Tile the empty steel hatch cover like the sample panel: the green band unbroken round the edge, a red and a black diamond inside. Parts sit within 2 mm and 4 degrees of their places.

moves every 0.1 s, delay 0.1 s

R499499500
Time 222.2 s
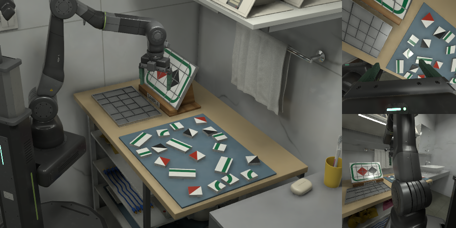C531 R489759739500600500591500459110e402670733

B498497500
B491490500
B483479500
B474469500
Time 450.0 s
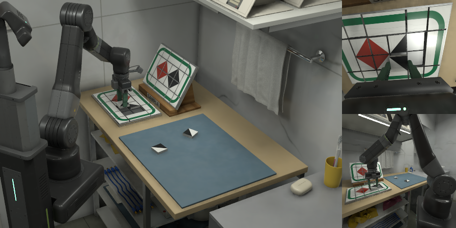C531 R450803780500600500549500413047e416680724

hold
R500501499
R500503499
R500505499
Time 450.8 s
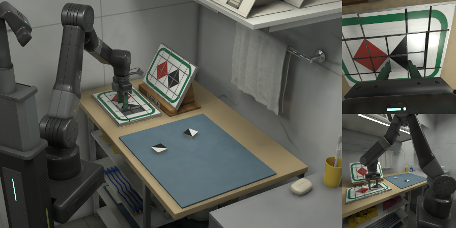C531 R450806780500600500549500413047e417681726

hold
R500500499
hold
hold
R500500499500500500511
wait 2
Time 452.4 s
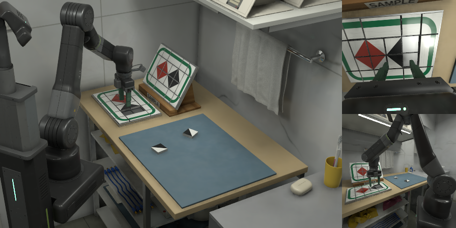C531 R457799776500600500553500415058e418678719

R540489469500493500500
R542492468500492500500
R543494468500492499500
R542495468500493499500
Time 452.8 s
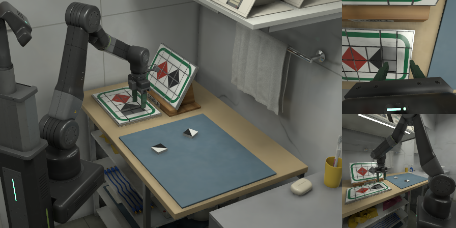C531 R475795763499600500562501422058e425677713

R542496467499492499500
R542498467499492500500
R542499468500492500500
R542500468500493499500
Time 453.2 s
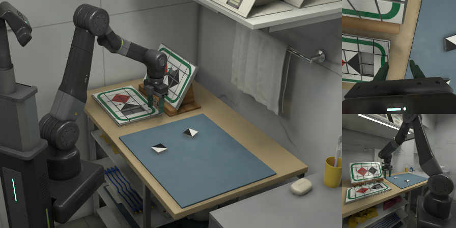C531 R491794752499600500570501428058e432678710

R542501468500493499500
R542503468499492499500
R541505469499492499500
R540506470500493499500
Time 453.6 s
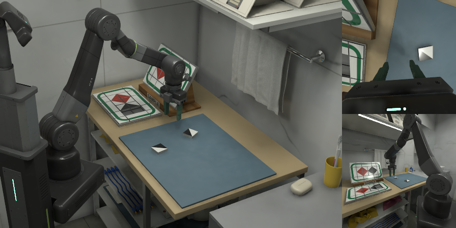C531 R512796737500600500579500438058e445681706

R535508473500494500500
R528509478500495500500
R519510484500496499500
R511510490500497499500
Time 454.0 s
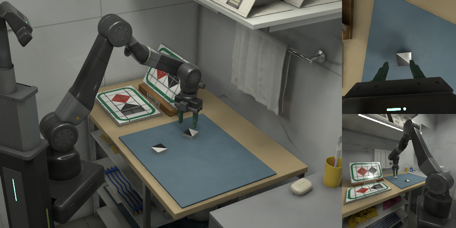C531 R525800728499600500583501444058e454686705

R505510495
R502510498
R500509500
R499507500
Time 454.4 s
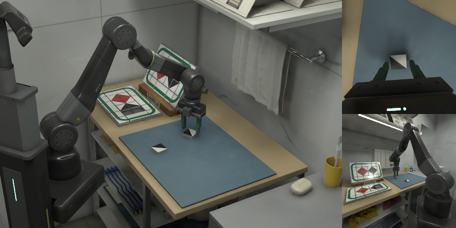C531 R527805726500600500584500446058e457688705

R498506500
R498504500
R499502500
hold
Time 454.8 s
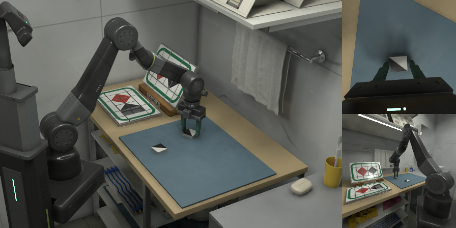C531 R527807727500600500584500446058e458689706

R499499499
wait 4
R498499500
hold
R498499500
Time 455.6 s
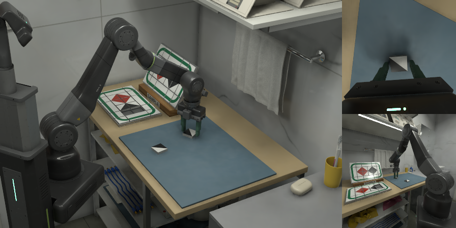C531 R526807727500600500584500446058e458689706

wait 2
R499499500500500500460
R499499500500500500460
R499499499500500500460
hold
R499499499500500499460
R499499500500500499490
